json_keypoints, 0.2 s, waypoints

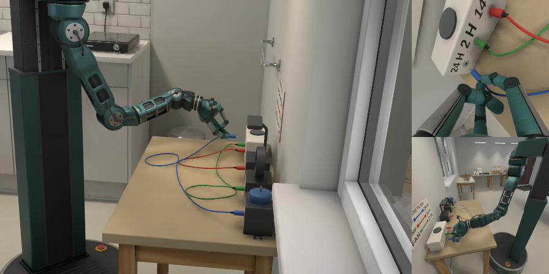R 299 538 818, 49 45 -75, -55 -51 -67, 16, tips 0 29 106, 9 5 149, -9 5 149. Base. Camera 1716 -824 1487, -71 62 -33, 65 76 5
{"arm": {"points": [239.7, 483.6, 907.2, 308.6, 546.8, 829.9, 288.8, 528.5, 805.7], "thumb": [0.0, 29.3, 105.6], "index": [8.5, 4.9, 149.2], "middle": [-8.8, 5.1, 149.2]}, "base": [0.0, 0.0, 0.000]}

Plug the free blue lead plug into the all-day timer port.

{"arm": {"points": [245.6, 490.6, 898.0, 309.3, 551.3, 815.7, 298.0, 540.5, 801.7], "index": [-2.5, -1.1, 142.2], "middle": [2.3, -1.0, 142.2]}}
